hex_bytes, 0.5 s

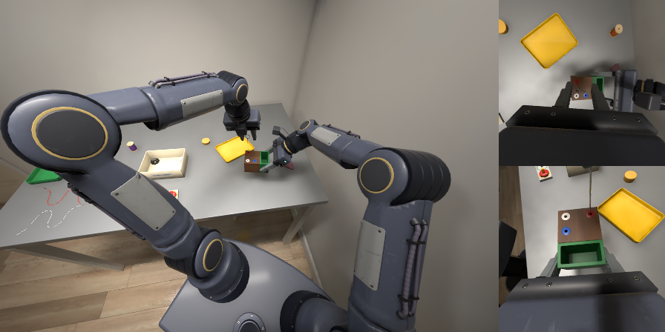R 59 536 446, -67 74 4, 6 0 100, 70. L -4 416 469, 19 94 26, 98 -16 -15, 36. Camera 629, 0 78 62, 100 0 0

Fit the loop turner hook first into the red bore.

8008028087F181181974B80E7F171D800800800A32
